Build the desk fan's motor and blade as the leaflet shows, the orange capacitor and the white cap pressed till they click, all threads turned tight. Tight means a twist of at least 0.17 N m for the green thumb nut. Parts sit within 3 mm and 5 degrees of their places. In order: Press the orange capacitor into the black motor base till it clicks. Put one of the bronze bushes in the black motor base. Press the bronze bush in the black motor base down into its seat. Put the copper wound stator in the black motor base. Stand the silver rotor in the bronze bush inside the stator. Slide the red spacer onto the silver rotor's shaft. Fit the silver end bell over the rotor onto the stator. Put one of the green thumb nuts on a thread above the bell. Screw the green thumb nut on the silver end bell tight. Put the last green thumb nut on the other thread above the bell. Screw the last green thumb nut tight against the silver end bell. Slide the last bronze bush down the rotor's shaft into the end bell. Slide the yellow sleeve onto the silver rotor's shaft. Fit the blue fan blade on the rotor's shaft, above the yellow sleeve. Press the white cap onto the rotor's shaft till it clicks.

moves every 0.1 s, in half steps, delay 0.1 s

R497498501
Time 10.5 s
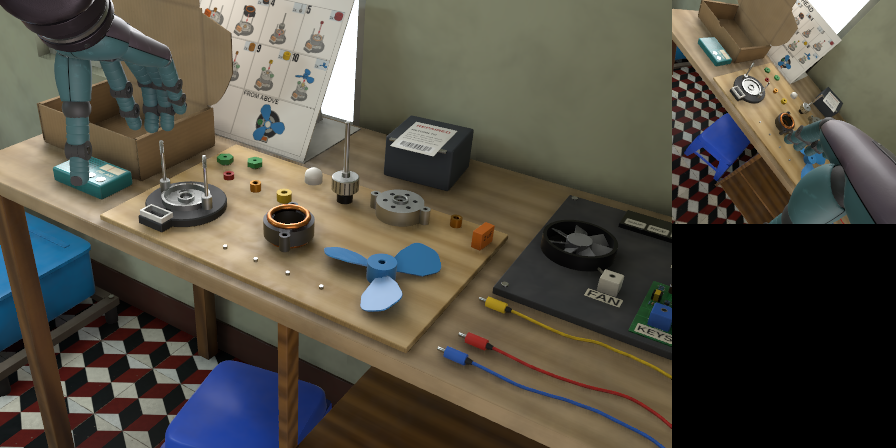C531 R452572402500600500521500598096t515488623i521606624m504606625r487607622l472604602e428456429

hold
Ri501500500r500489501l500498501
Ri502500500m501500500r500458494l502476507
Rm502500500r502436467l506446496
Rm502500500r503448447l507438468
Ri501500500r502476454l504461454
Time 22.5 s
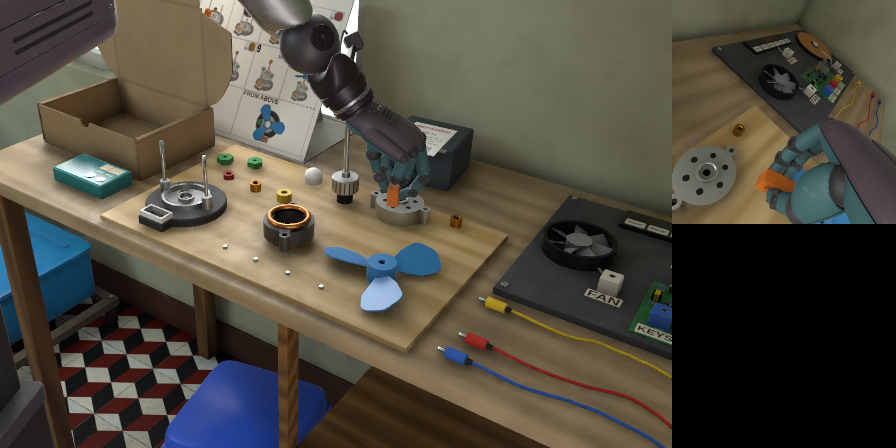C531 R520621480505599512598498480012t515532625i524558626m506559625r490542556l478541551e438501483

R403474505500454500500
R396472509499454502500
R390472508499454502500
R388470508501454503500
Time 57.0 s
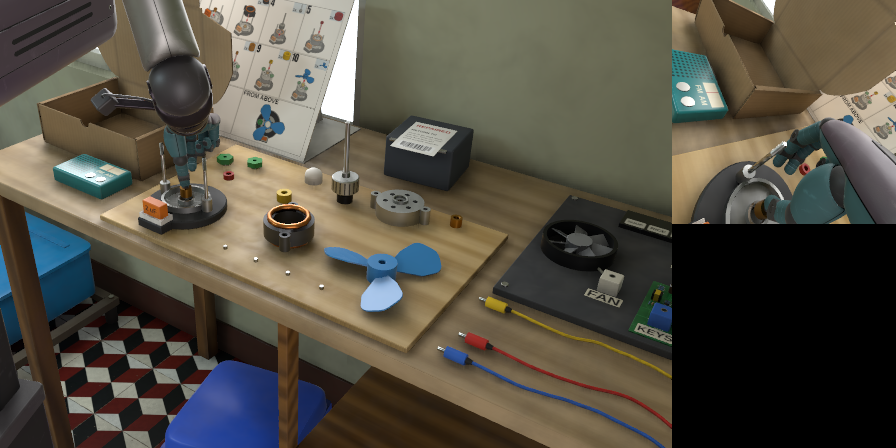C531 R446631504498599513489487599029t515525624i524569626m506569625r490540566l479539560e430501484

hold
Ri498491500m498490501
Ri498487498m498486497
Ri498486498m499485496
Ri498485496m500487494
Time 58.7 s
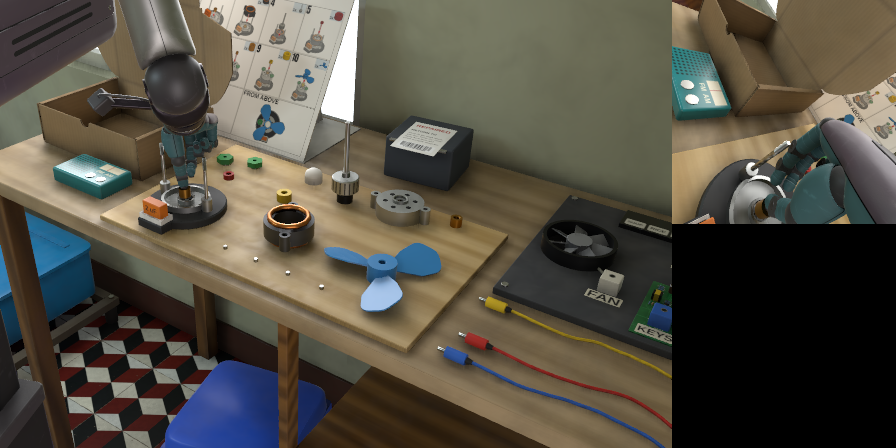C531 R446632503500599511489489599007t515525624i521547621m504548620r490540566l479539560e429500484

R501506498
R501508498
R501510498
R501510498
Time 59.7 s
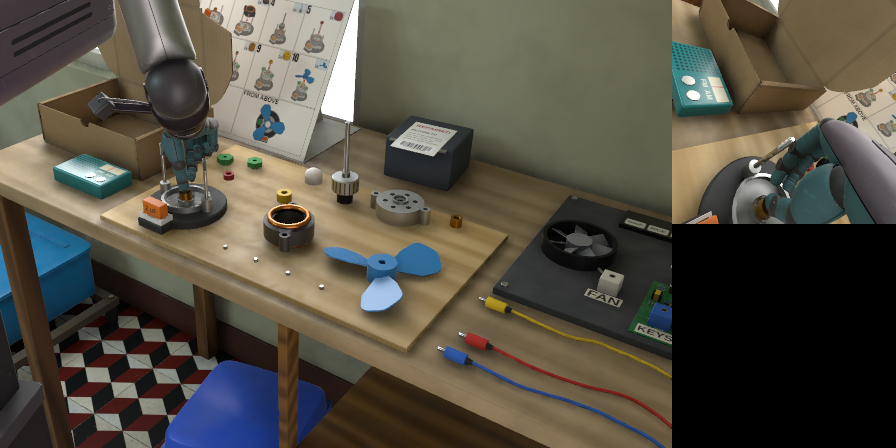C531 R446633503500599511489490599006t515526624i521547621m504548620r490540566l479539560e429501484

R502514496
R502518496
R502520496
hold
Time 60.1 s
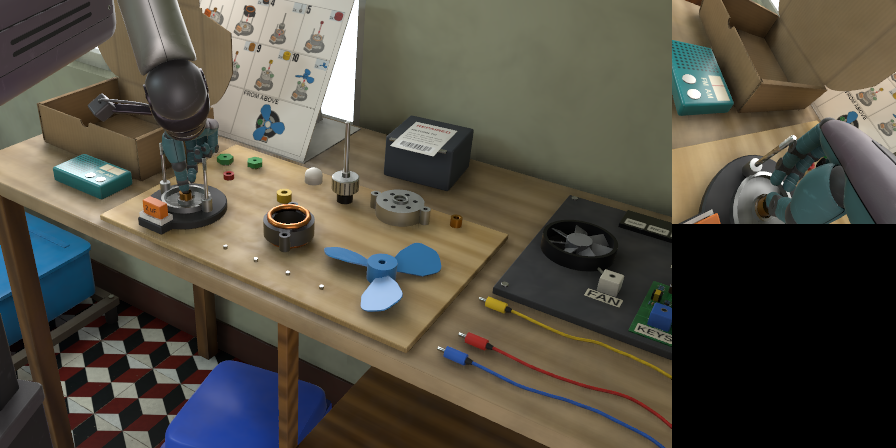C531 R446634503500599510489490599005t515528623i521547621m504548620r490540566l479539560e429502484

R501518498
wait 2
R502520496
R502526496
R503530495
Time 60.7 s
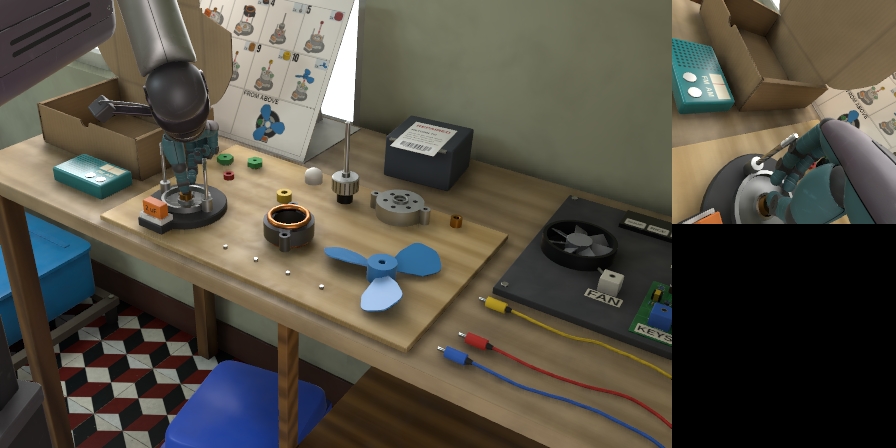C531 R446634503500599510489490599004t515529623i521547621m504548620r490540566l479539560e429503484

R501532494
R501532494
hold
R500526500
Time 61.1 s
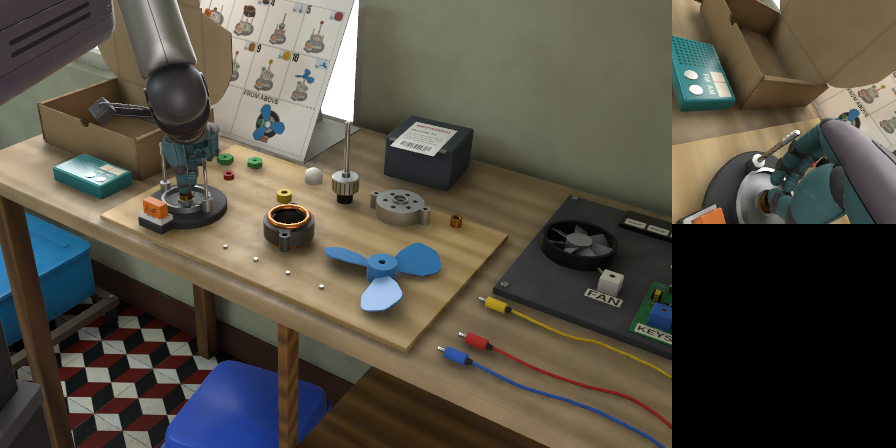C531 R446635502500600510489490599001t515532622i521547621m504548620r490540566l479539560e430503484

R499522502
R499516502
R499512502
hold
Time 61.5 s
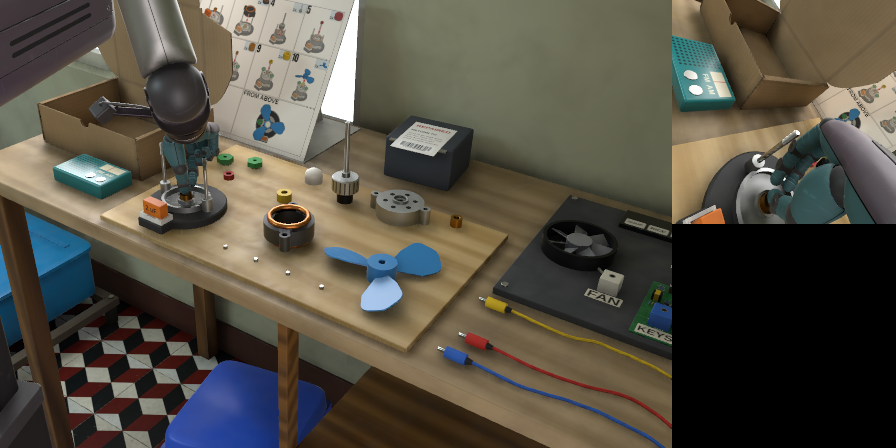C531 R446635503500600510489490599003t515530623i521547621m504548620r490540566l479539560e430503484

R500512500
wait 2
R500514500496500500500
R499514502487500499500
R499514506478498499500
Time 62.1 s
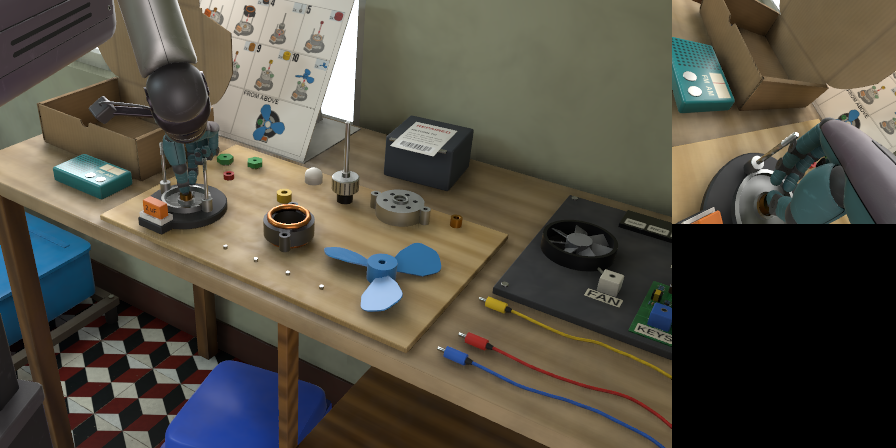C531 R446635503500600508489492599004t515529623i521547621m504548620r490540566l479539560e429502484

R498514508470498497500
R499512511466500497500
R500512509462500496500
R498512508462500496500
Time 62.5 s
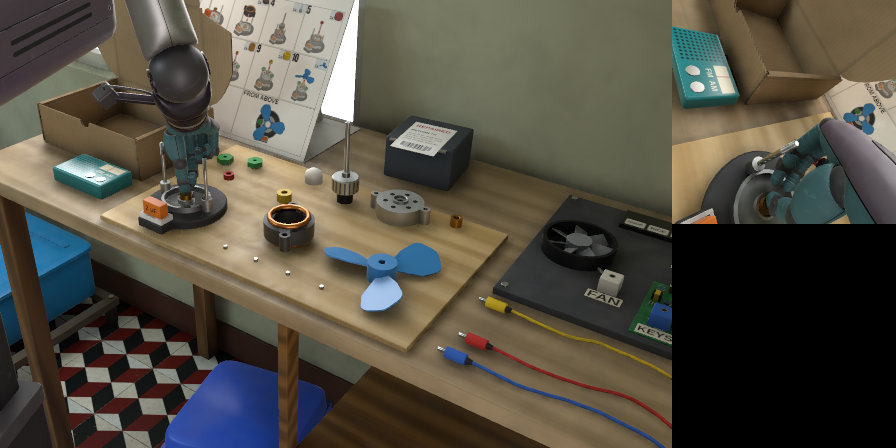C531 R446636504502599488489512599006t514527623i521547621m504548620r490540566l479539560e430496484

R501510507465500495500
R502506505476500495500
R503500504
R502496501e507496499
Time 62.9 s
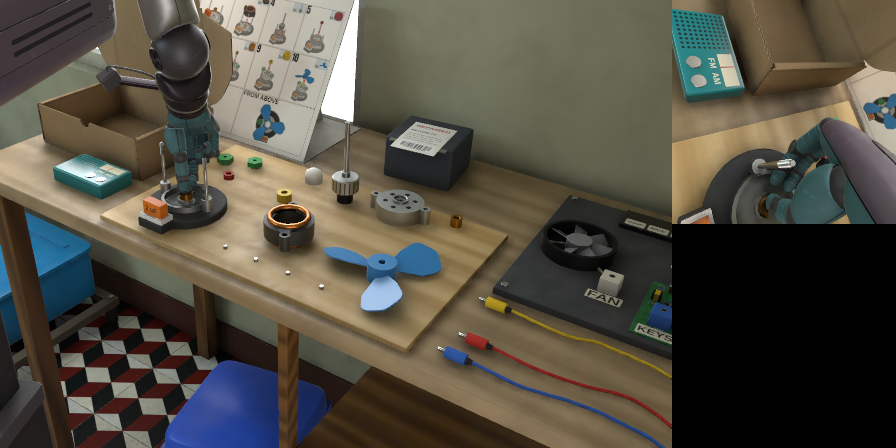C531 R446637505505596472489528595007t515526624i521547621m504548620r490540566l479539560e436493483

R500492500e503494499
R500490500e498490499
R500488500e498490499
R501490498e503492499
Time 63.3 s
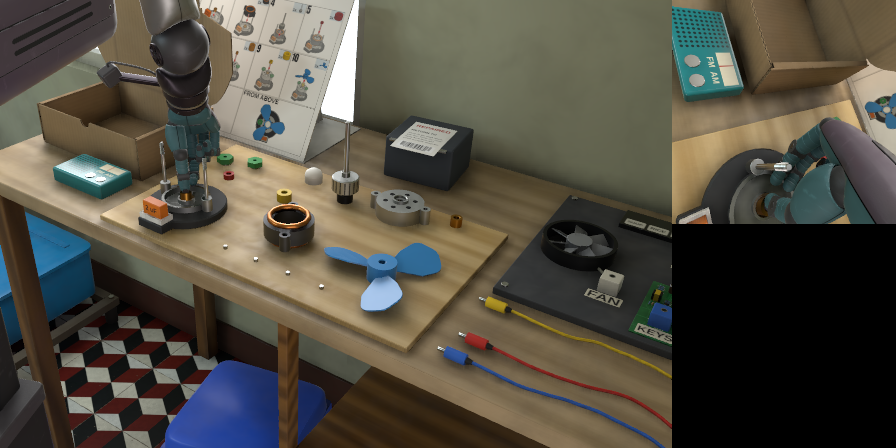C531 R446635505505596472489528595007t515526624i521547621m504548620r490540566l479539560e435492483

Re503496499
hold
hold
hold
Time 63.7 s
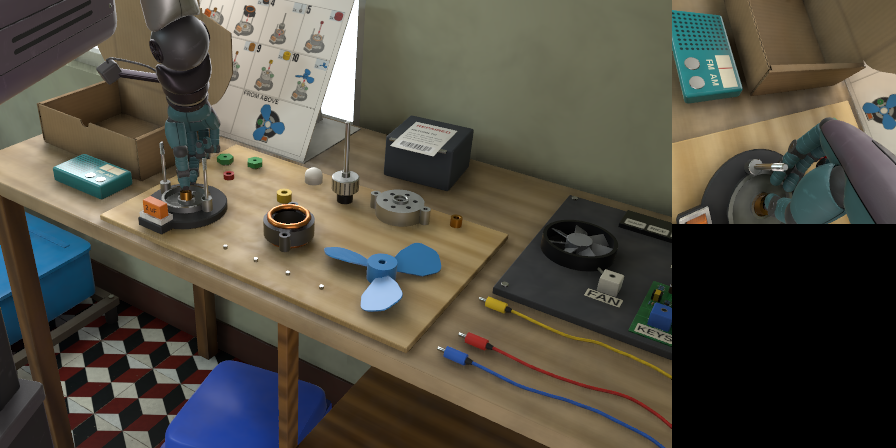C531 R446635505505596472489529595007t515526624i521547621m504548620r490540566l479539560e435491483

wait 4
R499500497
hold
hold
hold
R501496498
R501494498
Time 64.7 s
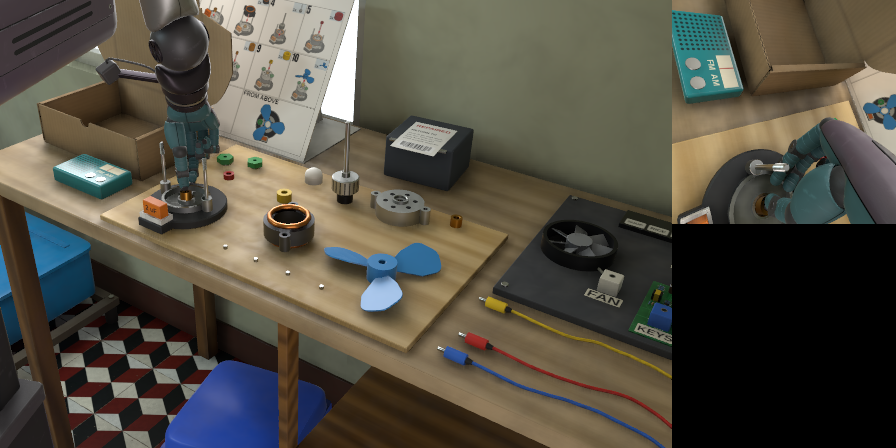C531 R446635505505596472489529595007t515526624i521547621m504548620r490540566l479539560e435491483

hold
hold
hold
R502492496t500501500i502516504m501517505
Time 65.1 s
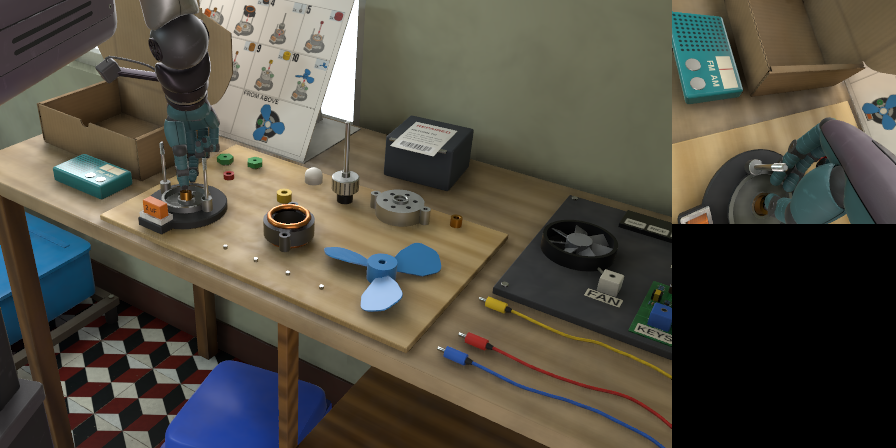C531 R446634505505596472489529595007t515526624i521547621m504548620r490540566l479539560e435491483

R502488490t500496500i503524504m501524506
R501486478509500500500i503523503m502521504
R502490468519498498500
R503492466524498496500m501503500
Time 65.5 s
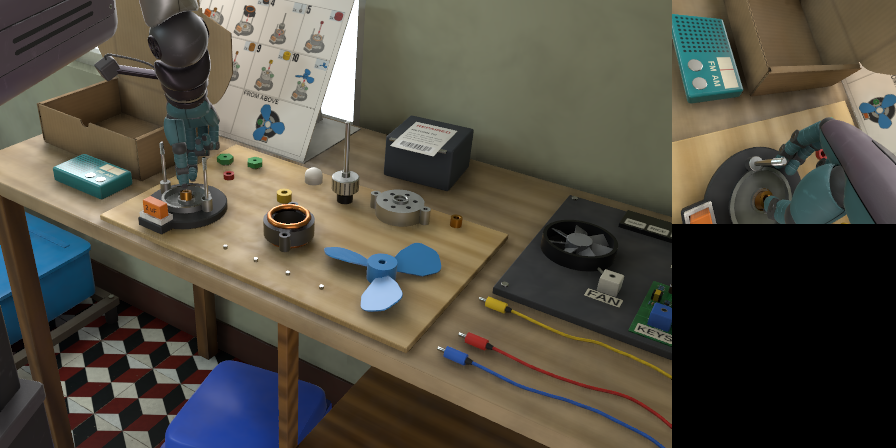C531 R446632502505597478489523597035t515522624i524572625m506572625r490540566l479539560e431490483

R505494471522500495500i500501500
R506496483
R505498489507500499500
hold
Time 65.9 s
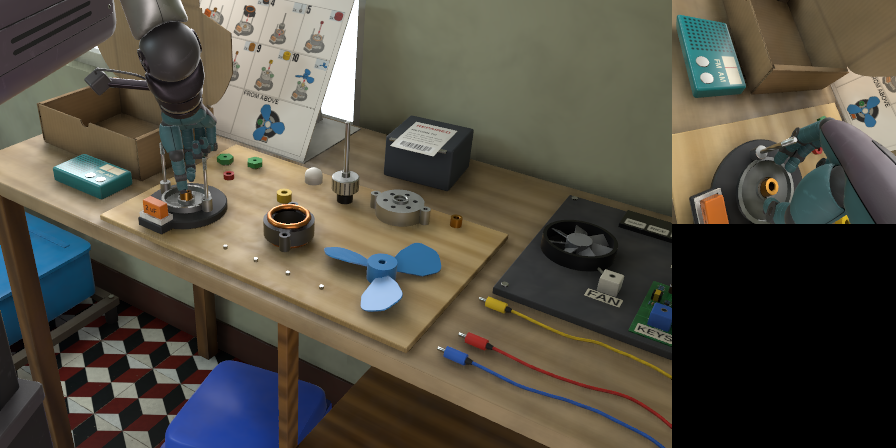C531 R446632499507599485489516598036t515522624i524572625m506572625r490540566l479539560e423493483

hold
hold
R503510495497500505500t500505500i500496500m500495500e517508501
R505518494495502511500e537514502
R505522494i500496500e537518502
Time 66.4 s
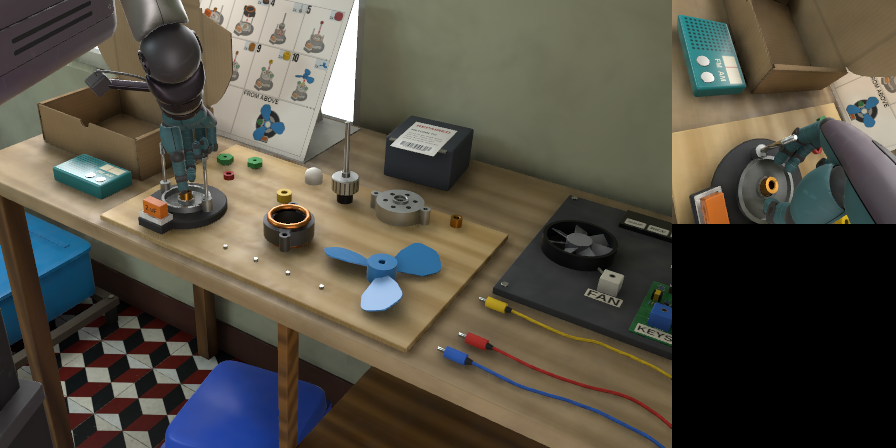C531 R447633499506599485489516598032t515524624i524571625m506570625r490540566l479539560e426494483

R504520497t500504500i500496500m500495500e526518501
Rt500503500i500496500e511514501
R501506498t500503500i500496500m500495500
Rt500504500i500496500m500495500
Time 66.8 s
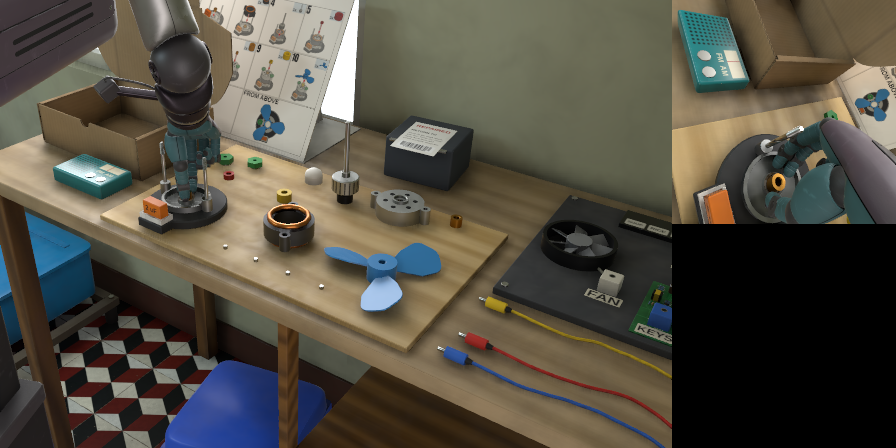C531 R447636499502599483489517598022t515528624i524566625m506564625r490540566l479539560e429496484

Rt500504500i500496500m500495500
Rt500504500i500496500m500495500
Rt500504500i500496500m501500500
Rt500499500i500496500m500501500
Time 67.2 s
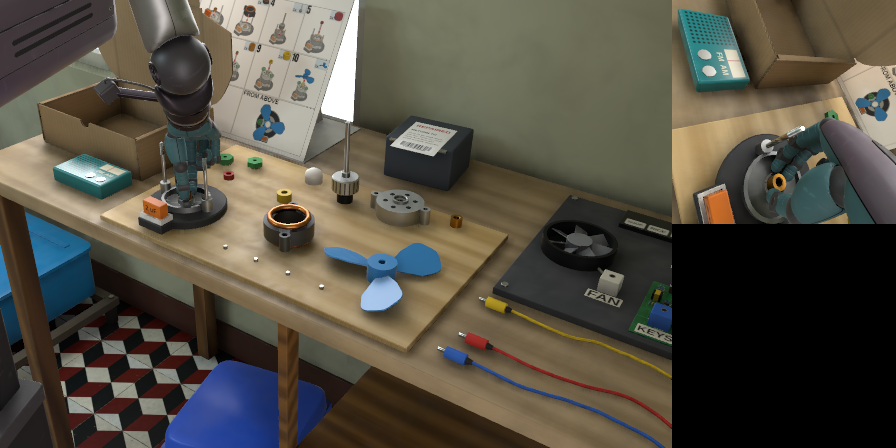C531 R447636499502599483489517598014t515531625i524561625m506560626r490540566l479539560e429496484

Ri500495500
Rt500503499i500499500m500498499
Rt500508498i499498499m500495498r500500499l500500499
Rt500509498r500500497l500500497
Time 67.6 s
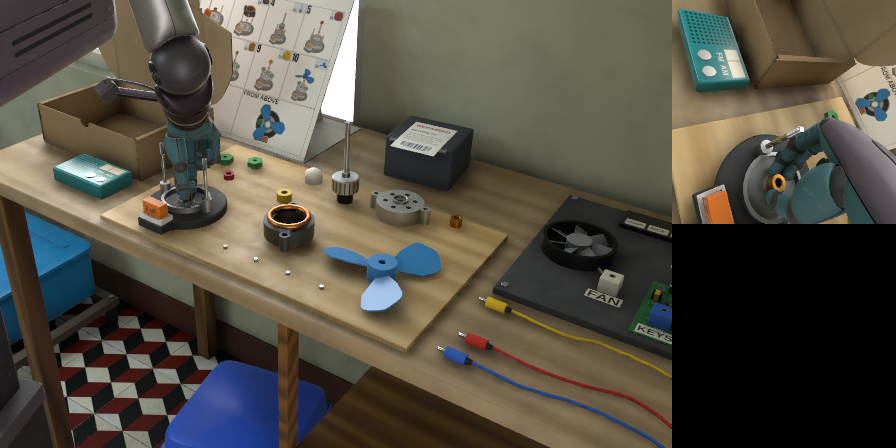C531 R447636499502599483489517598013t515531624i524558625m507560625r490540566l479539560e429496484

Rt500507499
R500498496506500501500t501508498i500498499r500500497
R501498494519500502500m499495498r500500497l501501497
R501496489530500503500
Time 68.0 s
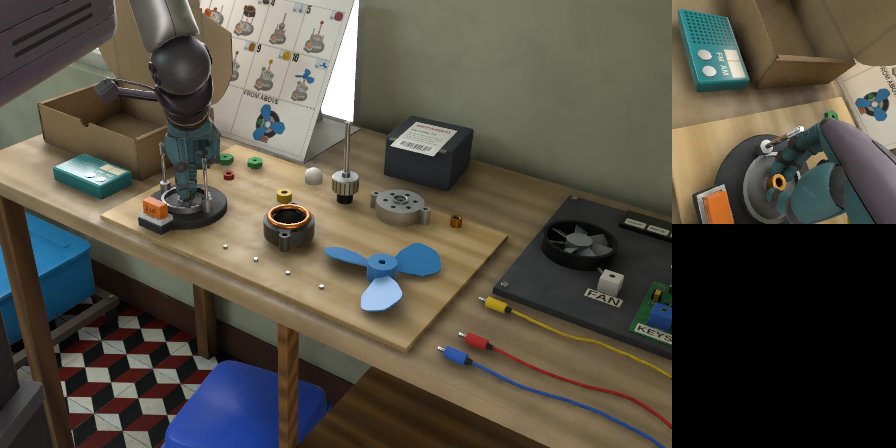C531 R447636498502599487489513599011t515533624i524558625m506560625r490540562l479539556e428497484

R501494489537500502500r500500497
R501492489533500500500t500507498i499497499m500495498r500501497l500501498
R502488492522500499500
R503486495
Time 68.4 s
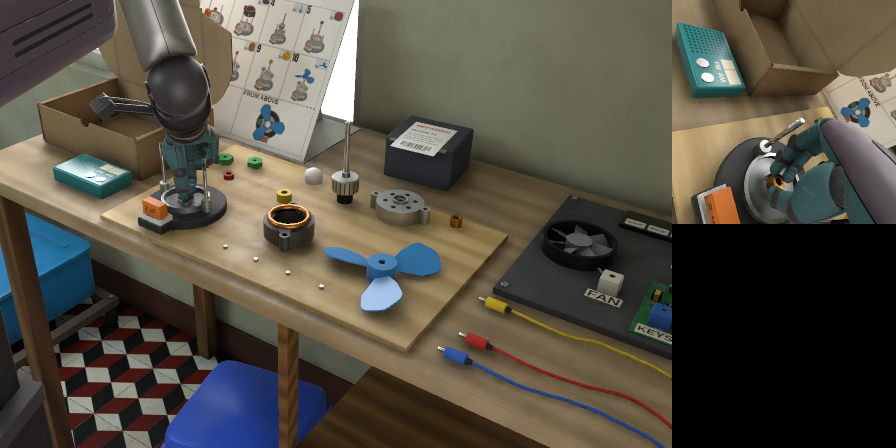C531 R447635498501600505489495599008t515535624i523558625m506558624r490541559l479540553e427503484

R502488496504500500500r500501498l500501498
Rt500504499i500500501m500498499e491498500
Rt500501500i500501501m500500501r500501499l500501500
R501498498t500501500i501500500l500500501
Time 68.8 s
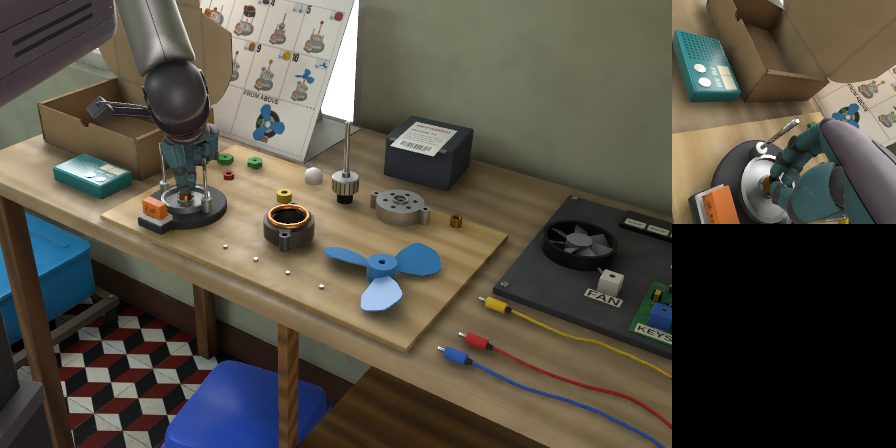C531 R447633498501600507489493599002t515539623i523557625m506556624r490542557l478541552e427502484

R501498498t500503500i500498499m500499500
Rt500500502i501497501m500497501r500498509l501497507
R501498498i500498501
Rt500500502i500497501m500497501r500499507
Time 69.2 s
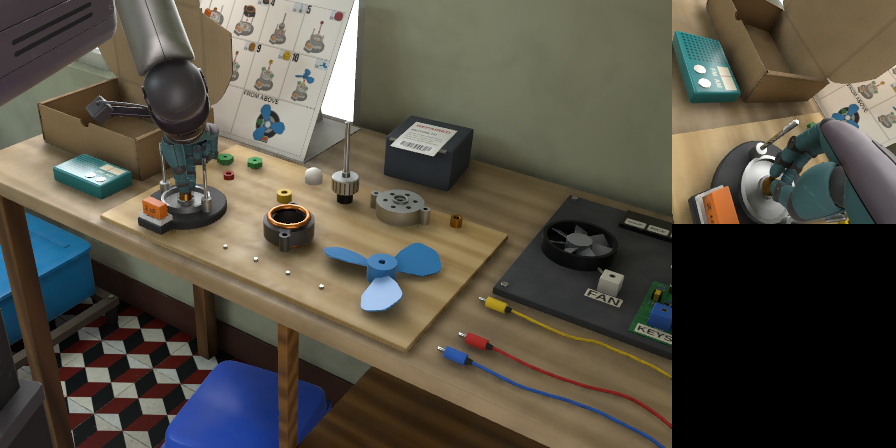C531 R447633498501600507489493599000t515541624i524554626m506554625r490540564l479539558e426502484

R501498498t500501501i500497500m500499500l500500502
R501490498t501512496i498492498m500494497r500501499l500501500
Rt503528486i496484493m499486492r500500497l500501498
R501492498t506542473i494477488m498479487l501500497
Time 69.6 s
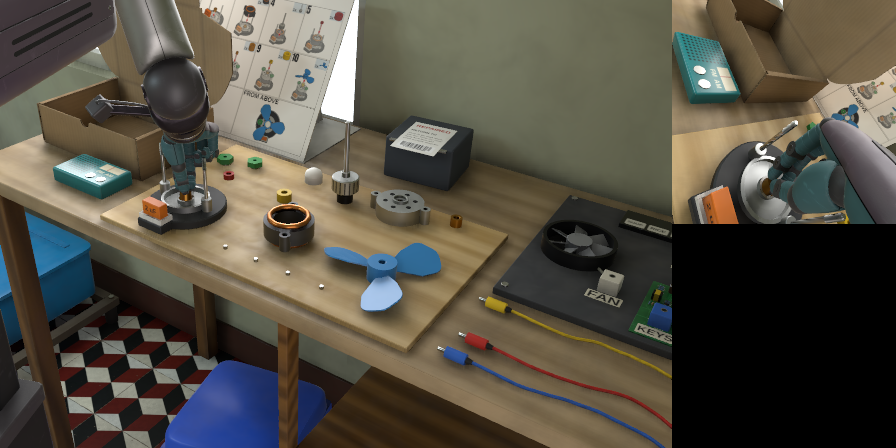C531 R447632498501600507489493599000t515543624i523551626m506551625r490540565l479539559e426501484

Rt505535479i495480490m498483490r500500497l501501497
Rt503525486i496485493m498488493r500500497l501501498
R501492498t503520488i497488494m499491495r500500498l500500499
R501482498t500506495i498498498m498500498r500500501l501500501
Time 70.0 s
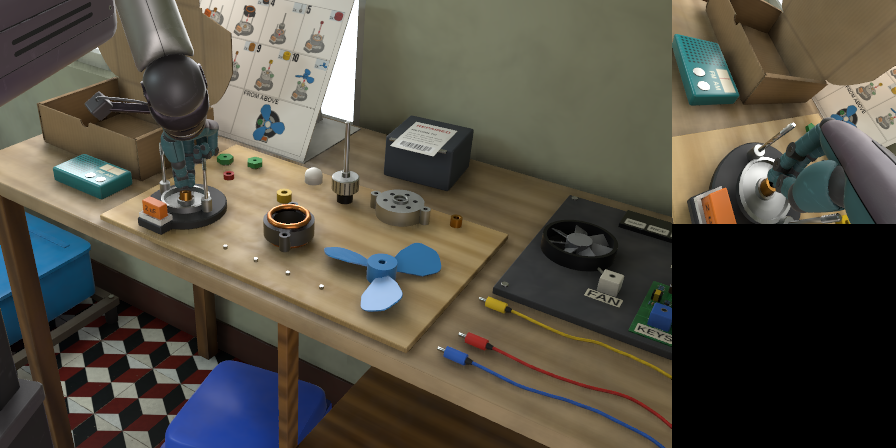C531 R447632498501600507489493599000t517547622i527549625m507549624r490540561l479540556e426501484

R501460498t498490500i499509501m498509501l500500502
R501436498t499483502i500514502m499515503r500500502l500500503
R501420498i501511501m500512503r500500502
R501418498500502500500i500506501r500500502
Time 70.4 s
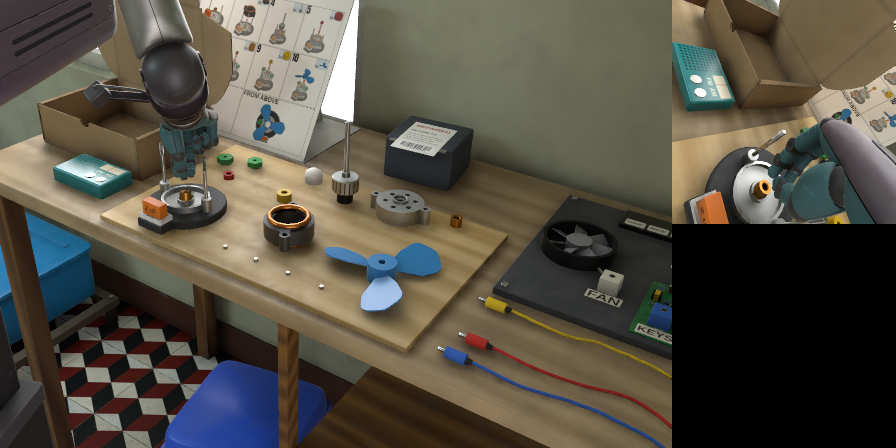C531 R447623498502600507489493599012t515534623i525561626m504561626r491540564l479540558e426492483

R499434497502510501500i499501500m501501500r500500502l500499501
R499458497504524500500t500499501
R500480496507536499500i499499499
R500494496508542497500t500501500e461502499
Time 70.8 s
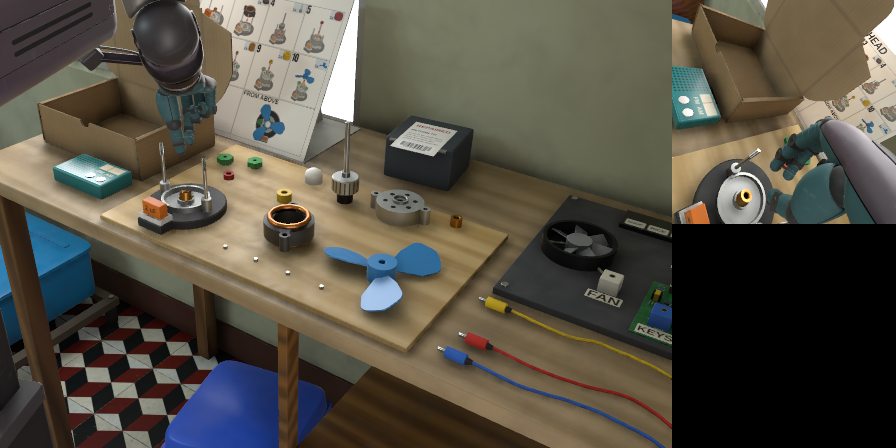C531 R447614498503600509500491600017t515531624i524562626m505562626r491540565l479539559e424483481

R500498496508544497500t500501500
R498500495508544497500t500502500i500499500m501499499
R498500495510544498500
R500498496511544496500
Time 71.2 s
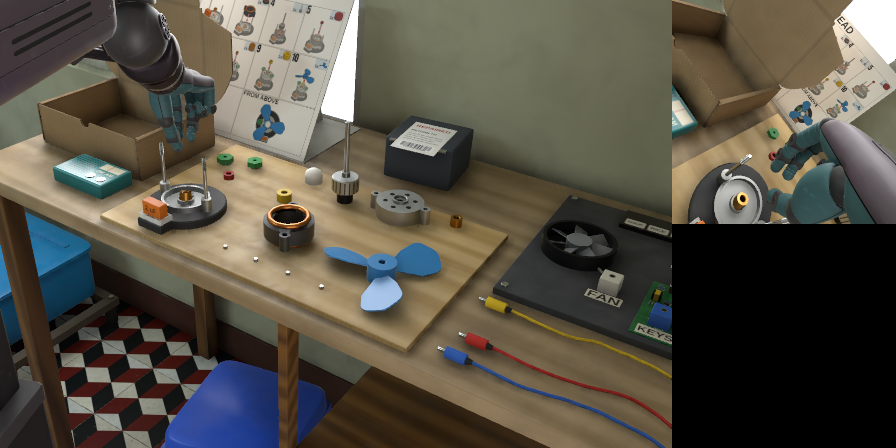C531 R447614497507599513525486596014t515532624i524561626m506561625r491540565l479539559e417484481

R500498496509544495500
R500498496508546497500
R499500497508546497500
R500500496510546498500
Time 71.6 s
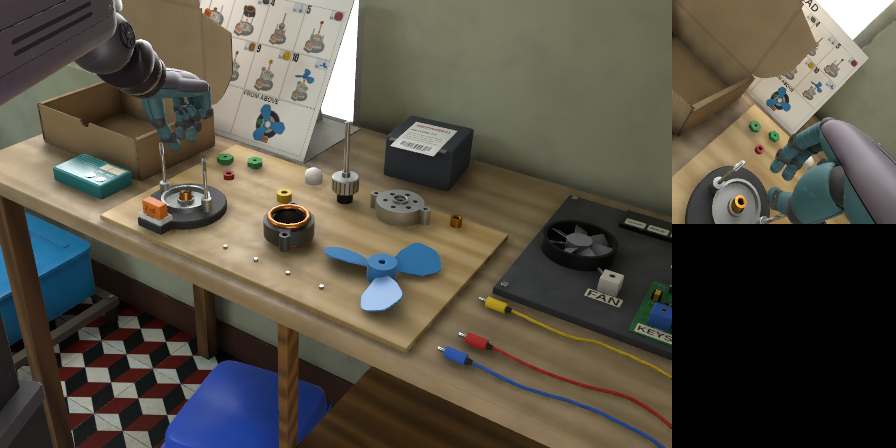C531 R447614497512598515546481587014t515533624i524561626m506561625r491540565l479539559e411485481

R499498497510544498500
R500498496510544498500
R500498496508544497500
R500500496508544497500
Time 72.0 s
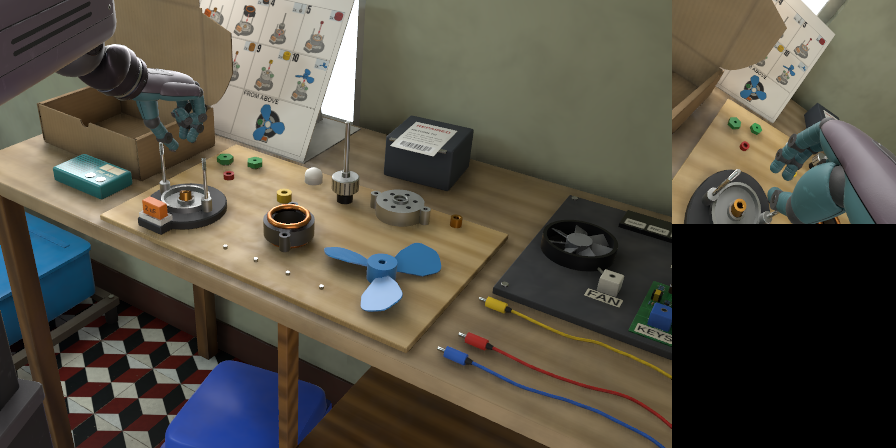C531 R447614497517597517567476570014t515533624i524561626m506561625r491540565l479539559e406485480

R499500497508546497500
R501498498508546497500
R499498497508546497500
R500498496508544497500
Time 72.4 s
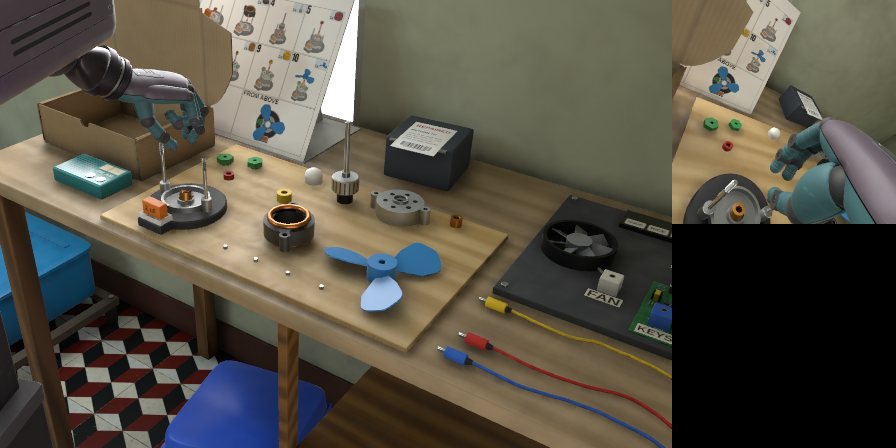C531 R447614497523596516583472549014t515533624i524561626m506561625r491540565l479539559e403486479

R499500497510544498500
R499500497510544498500
R500500496508542497500
R500500496506538496500
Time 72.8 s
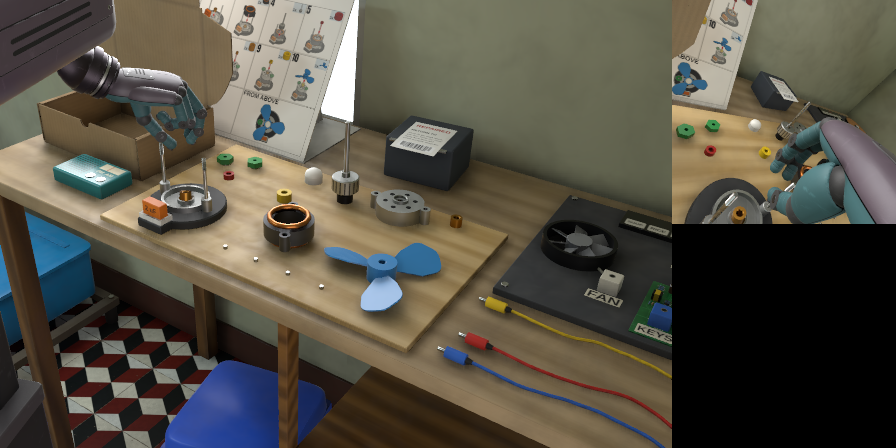C531 R446614497529594515592468521014t515533624i524561626m506561625r491540565l479539559e404487480

R500500496505528498500
R502498496503518499500
hold
hold
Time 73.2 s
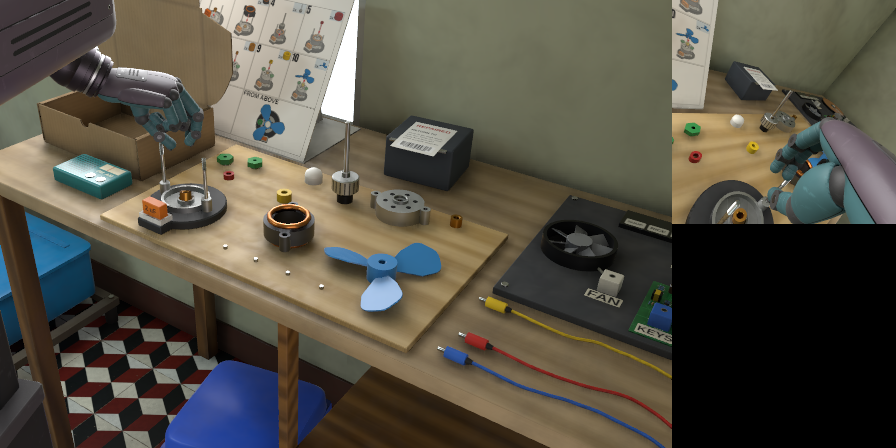C531 R446614496532594512594467509014t515533624i524561626m506561625r491540565l479539559e406487480

hold
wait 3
R502500501
hold
hold
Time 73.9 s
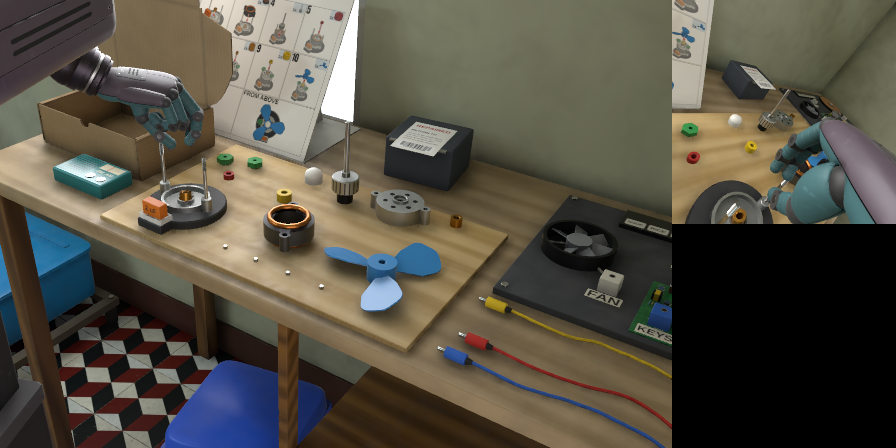C531 R446614497532594512594467508014t515533624i524561626m506561625r491540565l479539559e406487480

R503498499
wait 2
Rt504501500i500505501m500501501
Rt527513497i501521502m500513505r500499505l500500502
Rt546530485i503556492m500538505r498509534l500499513
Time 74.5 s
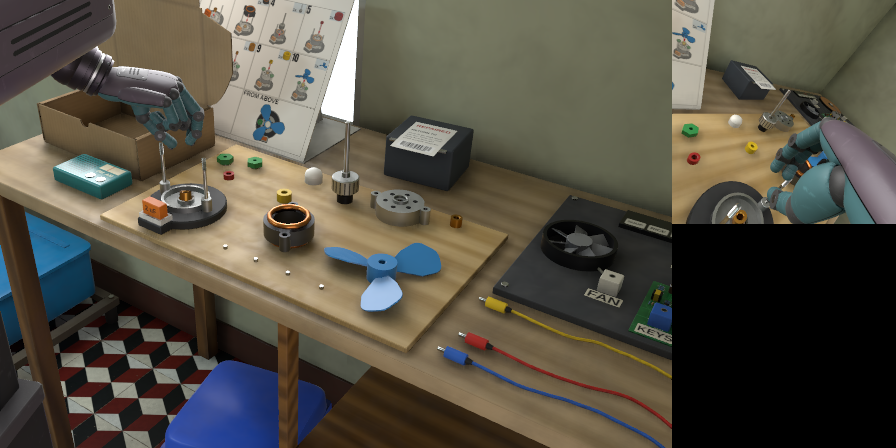C531 R447614497532594512594467508016t522535624i524567627m506564627r491540566l479539560e407487480

Rt546547469i502566480m499576488r493550554l493522540
Rt522554457i501558471m498573477r492594534l481565537
Rt498545462r494596499l479578515
Rt493526477l486561490
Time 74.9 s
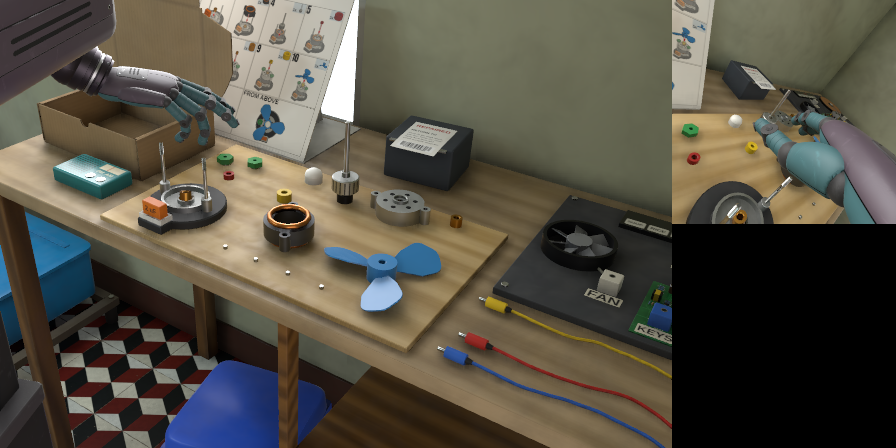C531 R447614497532594512594467508035t566592584i527638602m505644611r483623615l463593604e407487480

Rt496509491i499500500m499503497l496525486
Rt499493506i493478518m499479513r500496503l500506496
Rt493478514i490445529m499433516r502451521l502484509
Rt481465513i492418522m501403485r506409502l511442510
